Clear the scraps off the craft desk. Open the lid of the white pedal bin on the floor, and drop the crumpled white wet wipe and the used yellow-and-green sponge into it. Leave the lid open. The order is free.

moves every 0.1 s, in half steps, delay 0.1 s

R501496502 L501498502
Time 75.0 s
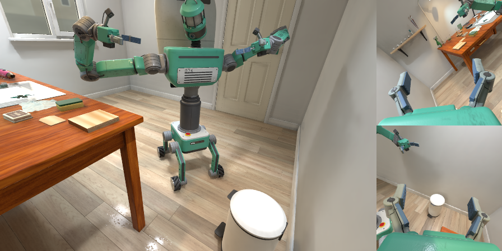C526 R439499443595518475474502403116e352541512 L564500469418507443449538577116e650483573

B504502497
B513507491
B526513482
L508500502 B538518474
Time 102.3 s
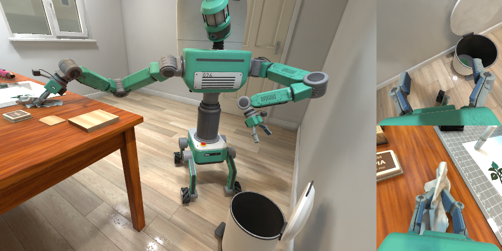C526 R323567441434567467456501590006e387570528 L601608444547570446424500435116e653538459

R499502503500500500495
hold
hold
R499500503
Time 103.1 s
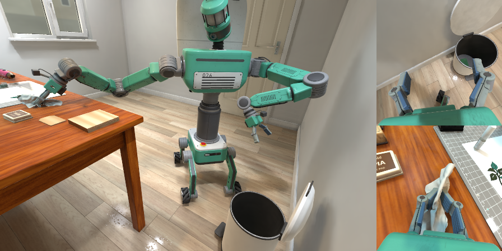C526 R323566441434567467456500590003e387570528 L601608444547570446424500435116e653538459

R513420499
R515408497
R516418499
R512438500
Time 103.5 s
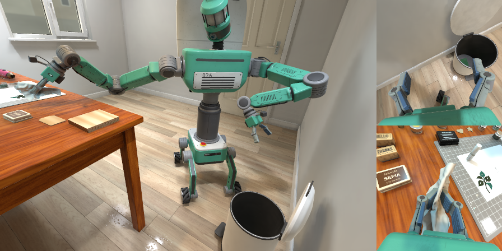C526 R325551440434567467456501590003e384564523 L601608444547570446424500435116e653538459

R506466501
hold
hold
R501496502
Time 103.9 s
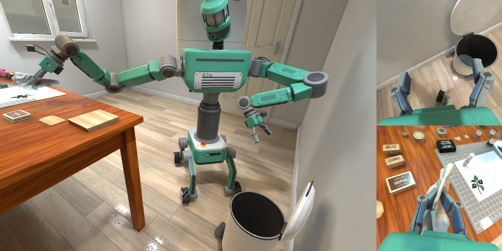C526 R327543440434567467456500590003e382560520 L601608444547570446424500435116e653538459

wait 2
R523492492500496500500
R548488478500492500500
R572484468500488500500
R588482460500484500500
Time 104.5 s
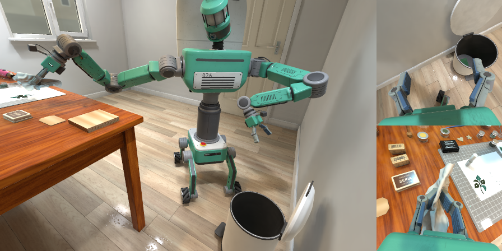C526 R332542438434567465453500588003e382560520 L601608444547570446424500435116e653538459

R599482457500482500500
R600484456499482498500
R602486455501482497500
R603486457501482497500
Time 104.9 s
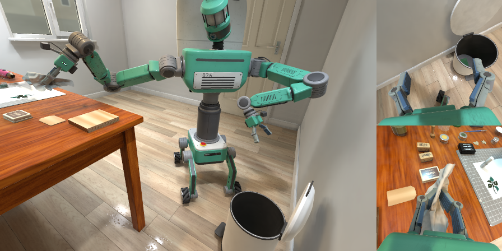C526 R352539428439567457443500582003e381557516 L601608444547570446424500435116e653538459

R604486459499482498500
R604488461500482500500
R604492461500482500500
R606494462499482498500
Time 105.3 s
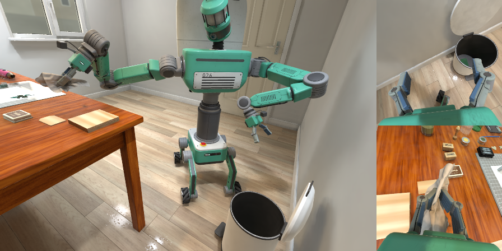C526 R374537419445567450433500574003e379551509 L601608444547570446424500435116e653538459

R606496465501482497500
R607496466502482499500
R607498466500482500500
R608500468499482498500
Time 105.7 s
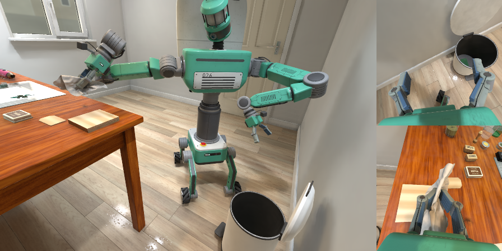C526 R400537410452567443423500564003e378538497 L601608444547570446424500435116e653538459

R607504471499482498500
R609508473500482500500
R610510474502482499500
R608512475501482497500
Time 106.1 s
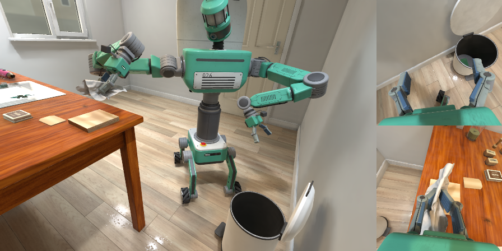C526 R423539403460567438416499554003e381523485 L601608444547570446424500435116e653538459

R609516477499482498500
R608520480500482500500
R608524483502480499500e546450432
R608526483501480497500e551460431
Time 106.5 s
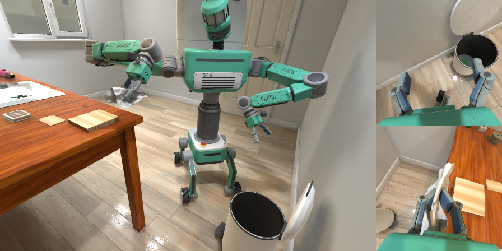C526 R443543398467567434410499544003e387512474 L601608444547570446424500435116e653538459

R606530484499482498500e556466428
R606532486500482500500
R605536489500480500500
R603538490500480500500
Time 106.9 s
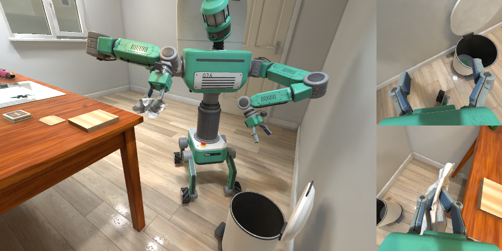C526 R469551394477568430405499530003e404502455 L601608444547570446424500435116e653538459

R602542491499480498500
R600546492501482497500
R598550494500482500500
R597552495500480500500
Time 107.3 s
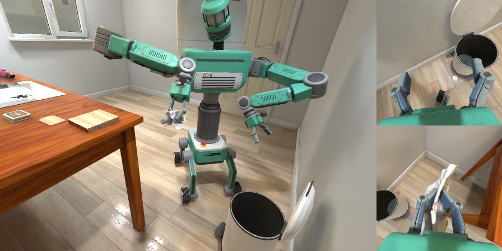C526 R488560392485568428402499519003e416500444 L601608444547570446424500435116e653538459

R593556497499478498500
R592560498499478498500
R592562498500480500500
R589564497500480500500
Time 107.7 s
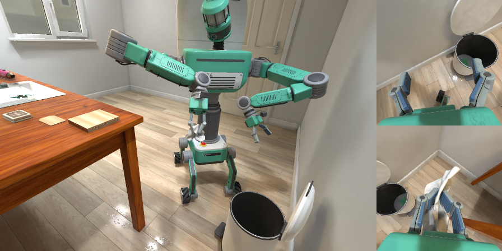C526 R509573391496568427400499504003e433504433 L601608444547570446424500435116e653538459

R585566499499478498500
R583568499499478498500
R583572499500478500500
R580574498500478500500
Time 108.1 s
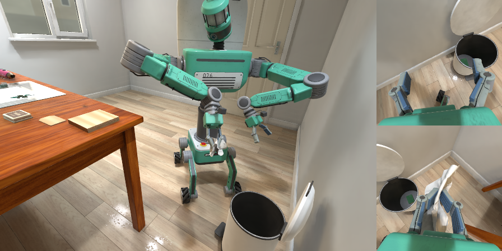C526 R528589390507568427401499490003e449513425 L601608444547570446424500435116e653538459

R577574498499478498500
R574576497499476498500
R574578497499476498500
R572578497499476498500
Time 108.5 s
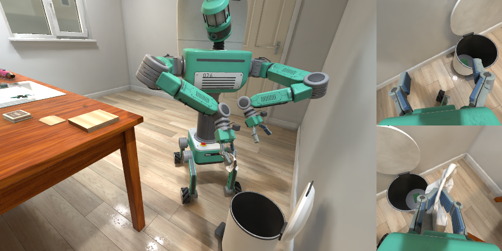C526 R547608390520568429404498472003e466528421 L601608444547570446424500435116e653538459

R572580497499476498500
R569582496499474498500
R565582494499474498500
R564584492499474498500
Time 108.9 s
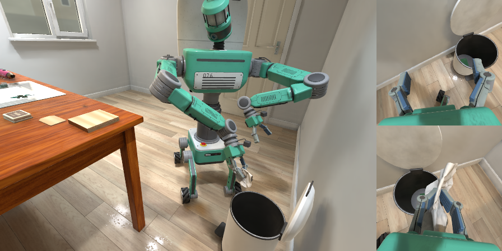C526 R561624389531568433410499457003e475538422 L601608444547570446424500435116e653538459

R564584492499474498500
R561586491499474498500
R555586489501478497500
R546588487499482498500
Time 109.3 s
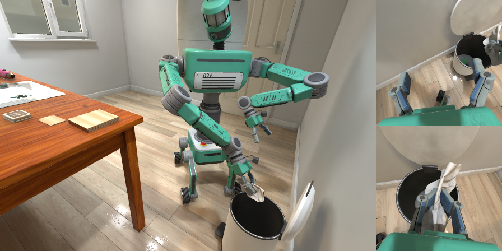C526 R575644387543567440419499441003e486553426 L601608444547570446424500435116e653538459

R532586487500486500500
R518580488
R510560489
R505542492497500499500
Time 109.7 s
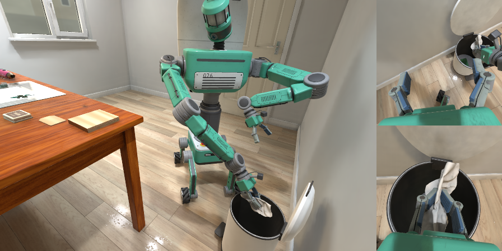C526 R584663384549568445426500433003e497570435 L601608444547570446424500435116e653538459

R498520494
hold
R496496498500500500500
R497496499
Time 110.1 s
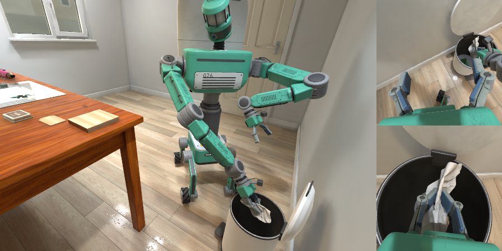C526 R585669383550567445426500433003e501576440 L601608444547570446424500435116e653538459

hold
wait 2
R496498500
hold
R497498499
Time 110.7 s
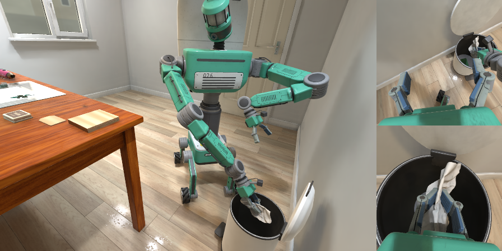C526 R584669383549567445426500433003e501576440 L601608444547570446424500435116e653538459

hold
R498496501
hold
hold
hold
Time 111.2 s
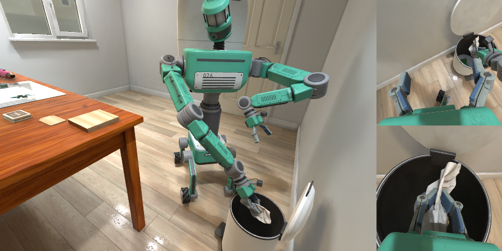C526 R584670383549567445426500433003e501576440 L601608444547570446424500435116e652538458

R498496501500500500540
R498496501500500500540
R499496503500500500540
R499496503500500500540
R498496501500500500540
R498496501500500500540
R498496501499500498540
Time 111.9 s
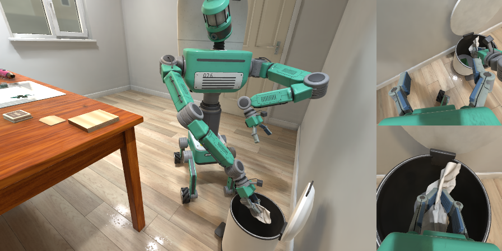C526 R584670383549567445426500433003e501576440 L601608444547570446424500435116e652538458

R498496501499500498540
R498498501500500500540
R498496501500500500540
R498496501500500500540
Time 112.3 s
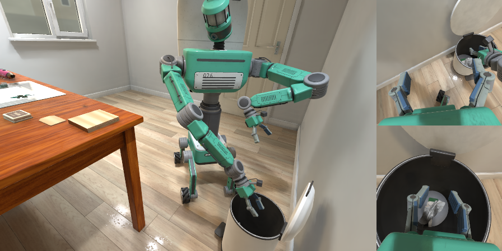C526 R584670383549567445426500433054e500576440 L601608444547570446424500435116e652538458

R498496501500500500537
hold
hold
R497490502
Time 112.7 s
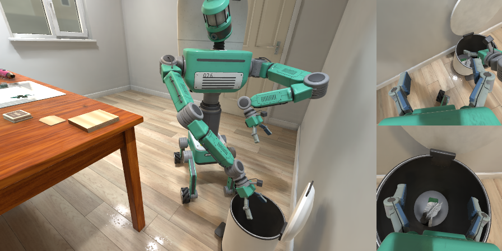C526 R584670383549567445426500433116e501576440 L601608444547570446424500435116e652538458

R493474507
R487456513
R481436519
R477422524
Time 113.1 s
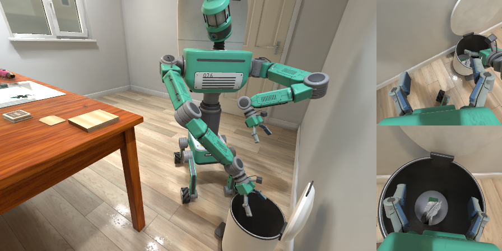C526 R583665384549567445426500433116e496572436 L601608444547570446424500435116e652538458

R476416525
R477416527e464430466
R477422524e468434473
R481434519e478446481
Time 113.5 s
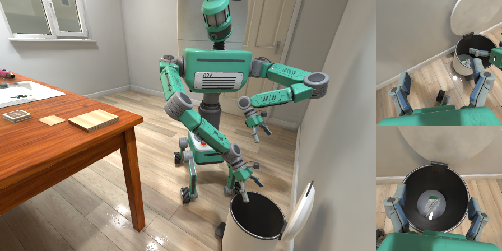C526 R578648390549567445425500433116e486557427 L601608444547570446424500435116e653538459

R488452515
R492470510
R496486505
hold
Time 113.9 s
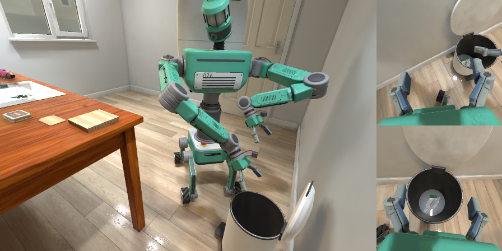C526 R575637393549567445426500433116e482548424 L601608444547570446424500435116e653538459

hold
hold
R498496501
hold
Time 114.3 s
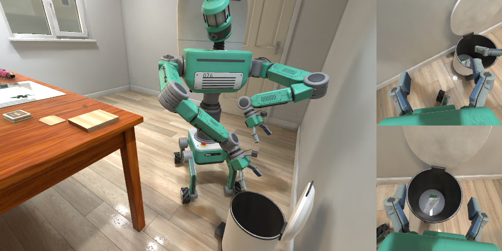C526 R575637393549567445426500433116e482547424 L601608444547570446424500435116e653538459

hold
hold
hold
hold
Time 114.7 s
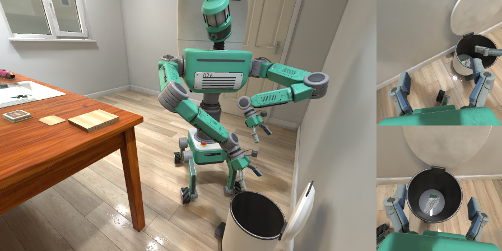C526 R575637393549567445426500433116e482547424 L601608444547570446424500435116e653538459

done
